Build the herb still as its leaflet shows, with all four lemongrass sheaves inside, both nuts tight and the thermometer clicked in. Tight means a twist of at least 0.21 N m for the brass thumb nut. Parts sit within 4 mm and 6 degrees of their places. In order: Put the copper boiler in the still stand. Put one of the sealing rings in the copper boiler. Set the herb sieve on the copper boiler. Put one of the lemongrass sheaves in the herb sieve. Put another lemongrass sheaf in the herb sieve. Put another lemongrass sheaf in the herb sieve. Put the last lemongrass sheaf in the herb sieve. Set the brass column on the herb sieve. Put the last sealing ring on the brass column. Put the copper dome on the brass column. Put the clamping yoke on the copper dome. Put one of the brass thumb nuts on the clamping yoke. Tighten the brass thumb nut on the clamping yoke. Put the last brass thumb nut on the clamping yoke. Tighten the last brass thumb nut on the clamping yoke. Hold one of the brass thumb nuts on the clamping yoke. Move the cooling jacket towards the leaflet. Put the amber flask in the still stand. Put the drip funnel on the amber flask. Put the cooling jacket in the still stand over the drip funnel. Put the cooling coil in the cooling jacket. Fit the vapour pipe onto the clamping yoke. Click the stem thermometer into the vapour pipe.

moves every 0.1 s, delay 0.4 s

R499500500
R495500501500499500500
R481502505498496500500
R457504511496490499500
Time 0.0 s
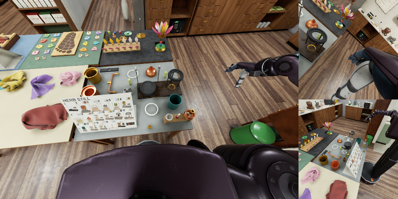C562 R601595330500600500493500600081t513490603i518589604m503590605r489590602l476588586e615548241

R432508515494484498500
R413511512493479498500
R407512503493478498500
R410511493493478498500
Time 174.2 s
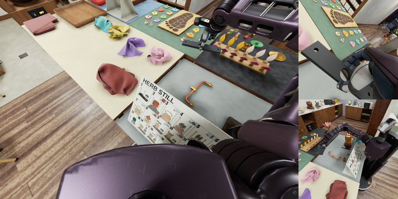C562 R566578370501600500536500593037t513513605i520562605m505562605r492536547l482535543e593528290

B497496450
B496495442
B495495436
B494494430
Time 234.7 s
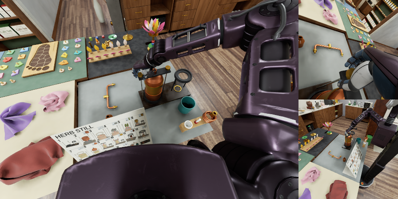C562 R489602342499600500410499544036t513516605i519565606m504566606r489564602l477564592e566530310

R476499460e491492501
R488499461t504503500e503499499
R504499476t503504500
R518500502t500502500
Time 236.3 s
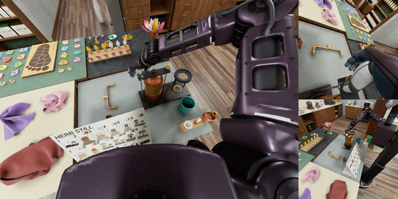C562 R482603336500600500410500544036t511514605i518563606m503563605r489563602l477564592e559527311

R508501537
R502500522
R499500507
hold
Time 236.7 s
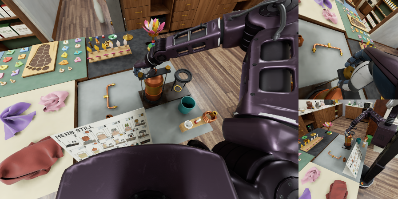C562 R490603344500600500410500544037t513516605i519566606m503564605r489563602l477564592e566530310

hold
hold
R500499500
R494499495
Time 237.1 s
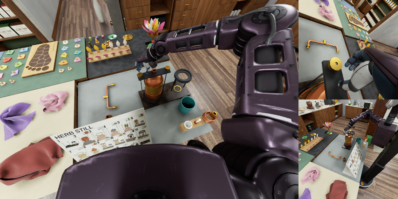C562 R490603349500600500410500544034t513516605i518563606m503563605r489563602l477564592e565533310

R482499487
R476499474500500499500
R477499461e490490501
R487499460
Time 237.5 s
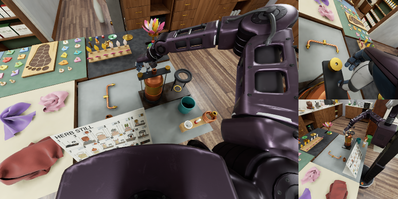C562 R490603349500600500410500544034t513516605i518563606m503563605r489563602l477564592e565533310

R501498473
R516499498
R524500522
R520500536
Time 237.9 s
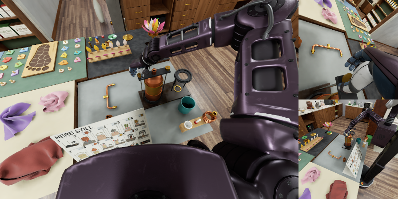C562 R482603338501600500410500544036t511514605i518563606m503563605r489563602l477564592e560529311

R512501539
R499501525
R484500501
R475499478e480485503
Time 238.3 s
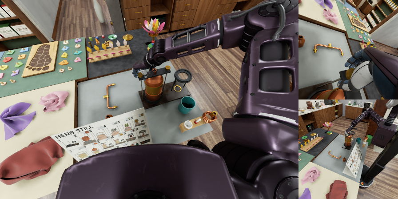C562 R488603340500600500410500544037t513516605i518563606m504567606r489565603l477564592e565529310

R476499461e484480500
R486499460e495487498
R501499473e507494496
R516499498e518503495
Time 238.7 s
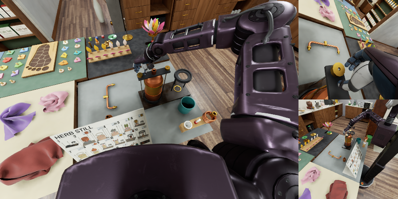C562 R485603344501600500410501544036t510514605i518563606m503563605r489563602l477564592e560530311

R524500522e520510496
R521500535
R513501539
R499501525
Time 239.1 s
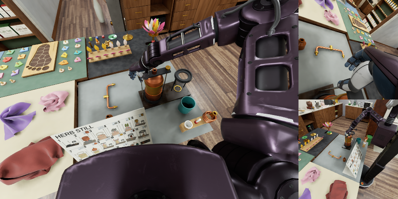C562 R484603334501600500410500544034t513516605i518563606m503563605r489563602l477564592e561526311

R483500502
R474499478
R476499460
R487498460e495484497
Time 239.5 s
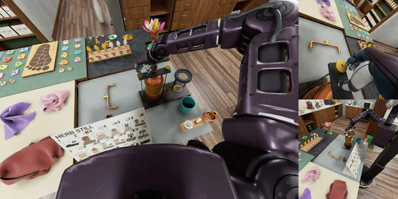C562 R490603348500600499410500544035t513516605i518563606m503563605r489563602l477564592e564532310

R502499473e505492496
R515500498e518502495
R524500522e521511496
R521500536
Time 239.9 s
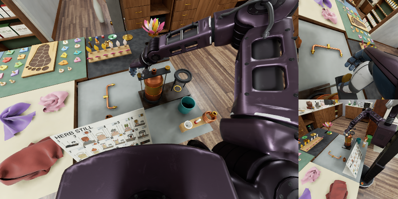C562 R482603336501600500410500544035t512515605i518563606m503563605r489563602l477564592e559527311

R512501538
R501501522
R490500493
R487499479e491486500
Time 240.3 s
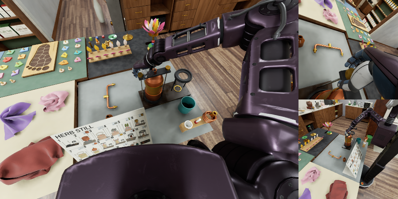C562 R488602340500600500410500544037t513516605i518563606m504568606r490565603l477564592e565528310

R491498484
hold
hold
hold
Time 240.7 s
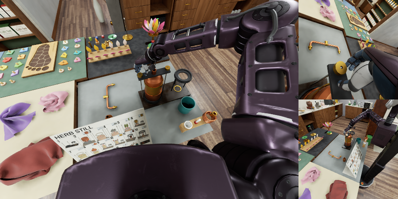C562 R488603344500600500410500544034t513516605i518563606m503563605r489563602l477564592e564531310

hold
hold
R497500498
hold
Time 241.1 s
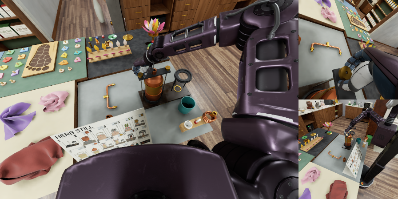C562 R487603342500600500410500544034t513516605i518563606m503563605r489563602l477564592e563529310

hold
hold
R499486498
R499475498
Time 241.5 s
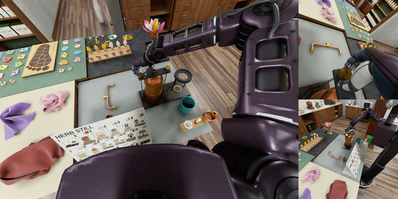C562 R486603342500600500410500544034t513516605i518563606m503563605r489563602l477564592e562529310

R499479498
hold
hold
hold
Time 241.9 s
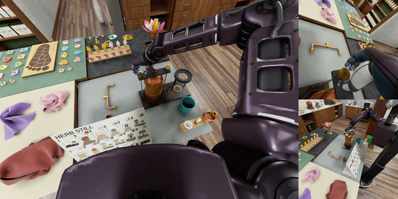C562 R486599342500600500410500544034t513516605i518563606m503563605r489563602l477564592e563528310

hold
hold
Rt499497500i499504500m500497498r500499500
Rt500489501i498512501m500486490r500489495l501495499
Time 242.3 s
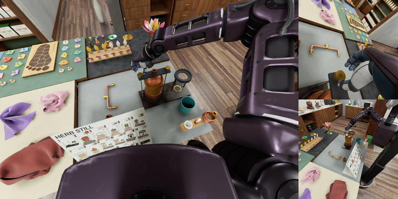C562 R487596342500600500410500544034t513516605i518563606m503563605r489563602l477564592e564526309

Rt500480500i496521500m501475473r501475480l503479491
Rt500478498i496519498m502480466r502473464l505470476
Rt500484497i497513497m501490471r502485462l504477464
Rm501498487r501496475l502490471
Rm500499495r500500490
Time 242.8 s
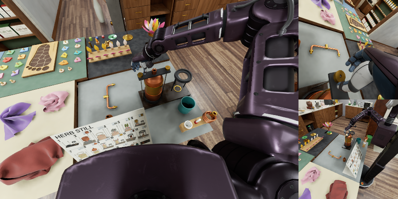C562 R487596342500600500410500544040t512509606i517572607m503552598r489555599l478560591e564526309

Rt500499500m500500497r500500497
Rl501500498
R502491497497499501500t500518502i500488501r500500499l500501497
R507477493492498503500t500517501
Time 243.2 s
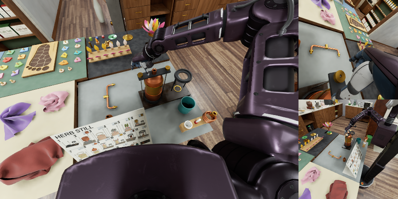C562 R486596342500600500410500544059t513490603i513587605m505537565r492534558l482532555e564526309

R511465490488497504500i500488500
R512461488487496504500t500508500i500490500
R511461488486495505500t500505500i500495500m500500499r500500499e516500492
R510461488486496505500t500504500i500497500r500501500
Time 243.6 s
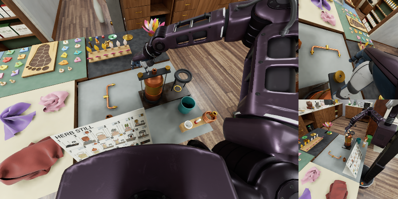C562 R488592341499600495410501543042t513503605i513577606m505537563r492534556l482533550e567526308

R508469490489497504500t500504500i500498500r500500499
R504484494t500507500i500495500m500500498r500500498l500500498
R500496498498499500500t500501500i500497500m500500501r500499500l501500500
Rt500498500i500501500m500500501r500500501
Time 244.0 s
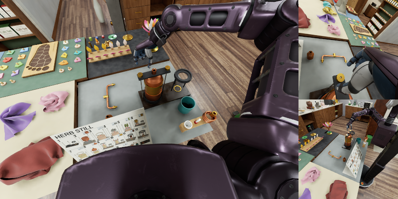C562 R492578337493597478408502538031t513510605i513569606m505537562r492534555l482533550e573527305

Ri500502500l500500501
B503499505
B511496518
B522491536
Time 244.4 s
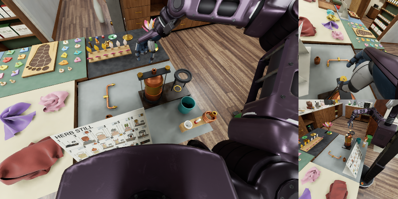C562 R494572335492595471407503536026t513513605i513566606m505537562r492533555l482533550e575526304

B531488552
B537486561
B538486562
B534488555
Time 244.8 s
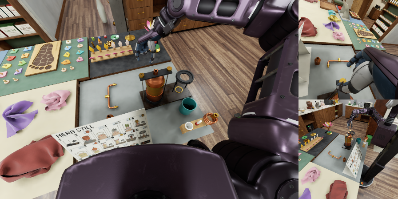C562 R494571335492595471407502536028t512511605i513568606m505537562r492534555l482533550e575527306

B526491542
B514495523
hold
hold
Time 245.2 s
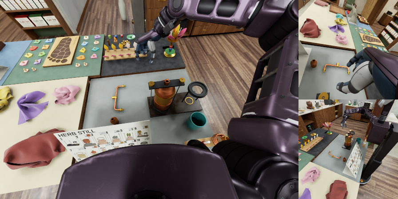C562 R494572334492595470407503536028t512511605i513568606m505537562r492534555l482533550e574526303

hold
hold
hold
hold
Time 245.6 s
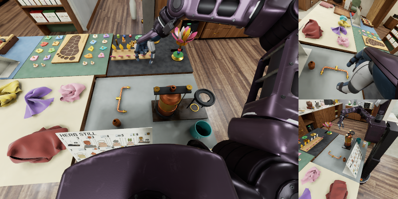C562 R494571334492595471407503536028t512511605i513568606m505537562r492534555l482533550e575526304

hold
hold
R505509493494498502500
R512518489487496504500
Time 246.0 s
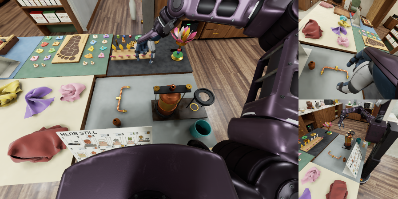C562 R494572335492595471407503536028t512511605i513568606m505537562r492534555l482533550e575526304

R516523487484495506500
R516523486483495506500
R514523484483495505500
R513523485484496505500
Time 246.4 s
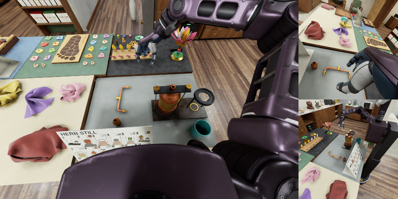C562 R496575332490592462406503533028t512511605i513568606m505537562r492534555l482533550e577531304

R514523485484496505500e506524498
R515524486484495505500e504522498
R511525488487496504500
R507524491491497503500
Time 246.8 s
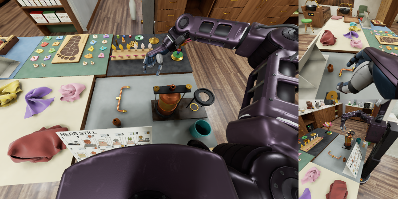C562 R503585326486579441403502526029t512511605i513568606m505537562r492534555l482533550e581543304

R503515494495498502500
hold
hold
R499499499
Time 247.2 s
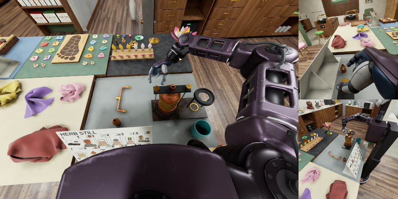C562 R508594321485566426402500520029t512511605i513568606m505537562r492534555l482533550e582552303

hold
hold
R500500500
hold
hold
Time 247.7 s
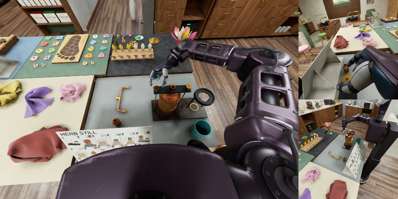C562 R508596320485564425402500520029t512511605i513568606m505537562r492534555l482533550e581553303

hold
R499508499500500499500
R499516499
R499517499
R499513499
R499507499
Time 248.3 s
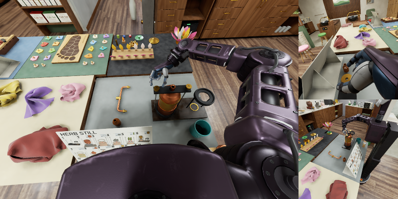C562 R509596321485564425402500520029t512511605i513568606m505537562r492534555l482533550e581554303

hold
hold
hold
Rt500506500i500495500
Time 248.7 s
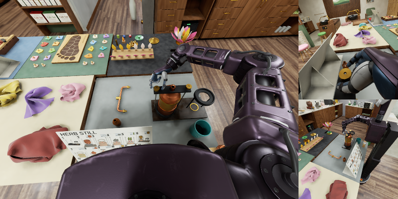C562 R509602320485564425402500520029t512511605i513568606m505537562r492534555l482533550e580557303

hold
Ri500495500
Rt500504500i500494500
Rt500504500i500494500
Rt500504500i500494500
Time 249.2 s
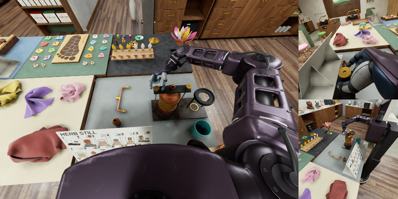C562 R509603321485564425402500520025t513514605i513565606m505537562r492534555l482533550e580557303

Rt500504500i500498500
Rt500505500
Rt500506499i500492498
Rt502519494i503478492m500500498r500500498l501500498
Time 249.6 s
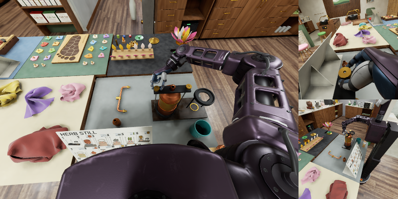C562 R509603321485564425402500520016t513520605i513559606m505537562r492534555l482533550e580557303

Rt503530487i505467485m500500497
Rt504534484i507464482r500500497l501500498
Rm500500497l500500498
Rr500500498l500500498
Rm500500497r500500498l500500498
Rr500500498
R500500499500503500500t504533484m500500497r500500498l500501498
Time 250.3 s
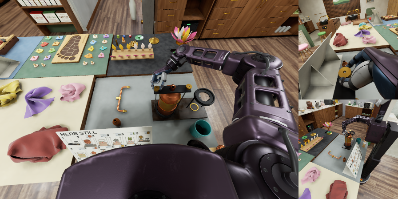C562 R509603320485564425402500520011t513523604i513557605m505537559r492534553l483533548e580557303

R500500499500507500500
R500500499500510500500m500500498r500501498l500501498
R501499499500512500500
R501500499500512500500
R500500500500512500500i507464481m500501499r500501499l500501499
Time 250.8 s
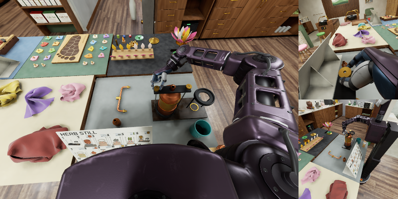C562 R509603320482564426403500524011t512523604i512557605m505537555r492534550l482534545e582557302

R500500500500512500500
R500500499500512500500
R500500499500510500500
Rr499501499
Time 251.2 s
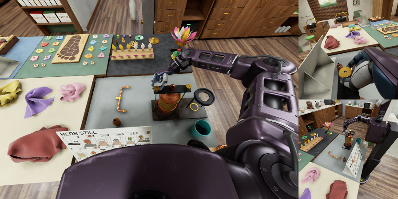C562 R509603320470564430408500540011t511524604i513557605m505537554r492535548l482535543e588557298

hold
hold
R500500500501505500500
R500500500501510500500
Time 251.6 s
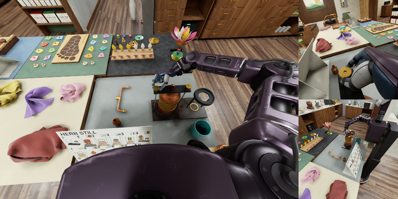C562 R509603320462564434414500551011t511524604i513557606m505538553r492535547l482535543e591556295

R500500499500513500500
R500500499500513500500t507532485
R500500499500512500500
R500500499500512501500
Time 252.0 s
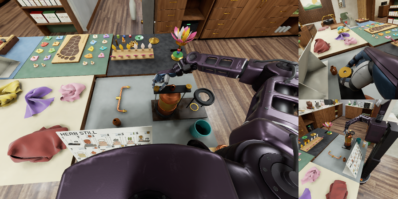C562 R509603320459565436416500554011t511524604i513557606m505538553r491536547l482536543e592556294

R500500499500512501500
R500500499501512500500
R500500500501508500500t509532485i506464482
hold
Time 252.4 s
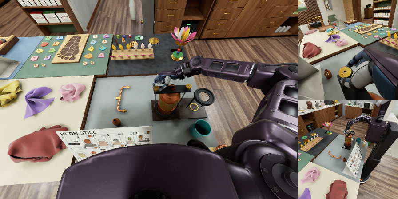C562 R509603320447564445428501569011t510524604i514557606m505538553r491536547l482536543e597555289

hold
R499500500500505500500
R500500499500510500500
R500500499500513500500
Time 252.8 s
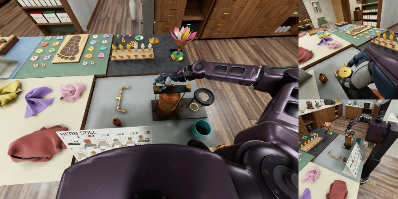C562 R509603320442565451435500576011t510524604i514558606m505538553r491536547l482536543e599554287

R500500499500513500500
R500500499500512500500
R499500499500512500500t511532485
R499500499500513500500
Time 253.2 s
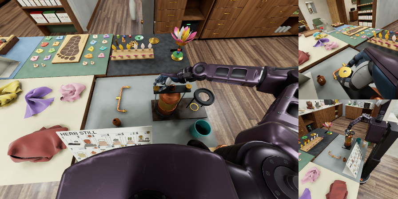C562 R509603320437565457444500583011t510524604i513558606m505538553r491536547l482536543e601552285

R500500499501512500500
R500500500501508500500
hold
hold
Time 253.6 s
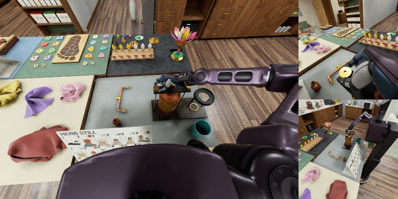C562 R509603320431564468458501591011t509524603i513558606m505538553r491536547l482536543e600543286

hold
Rt507517495i502480494
Rt499500500i499500500
Rt500498500i500502500
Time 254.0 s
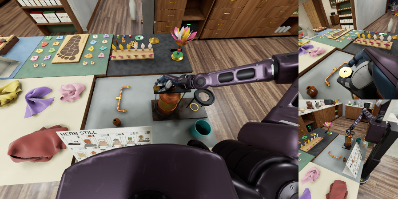C562 R509603320429565472464500593011t509524603i513558606m505538553r491536547l482536543e598537288

Rt500496500i500504500
Rt502490500i501509499m500499502r500500501l500500501
Rt503488500i500508499m500499505r501497503l500498504
Rt503492500i499504499m500499506r500498505l500499503
R499500499t502497501i499500500m500500506r500499503l501498504
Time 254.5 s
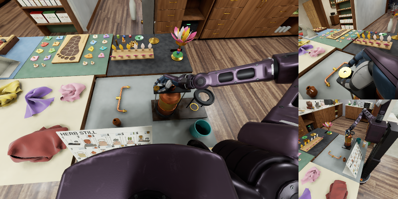C562 R509603320429565473464500593015t509522604i513560606m505538553r491536547l482536543e598536288

Rt501500501m500500504r500500502l500500502
Ri500499500m500500503r500501503
Rl500500501
Rr500500503
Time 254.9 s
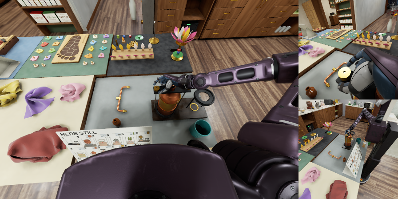C562 R509603320428565473465500594029t512511604i513568605m505536558r492534551l481534546e597536288

Rl501500501
R500490500500498500500i500501500
R503472500500493500500l500500501
R512466502500488499500e525524469
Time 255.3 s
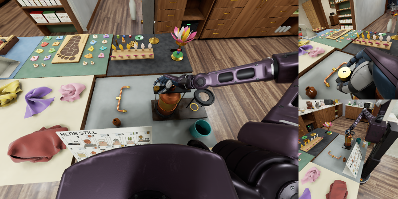C562 R509603320428565473465500594028t512511605i513567605m505536562r492534554l481534548e597536288

R526476503500485499500e521530471
R533487503499482500500e514524480
R536495503499480501500e506515491
R537500504500479501500
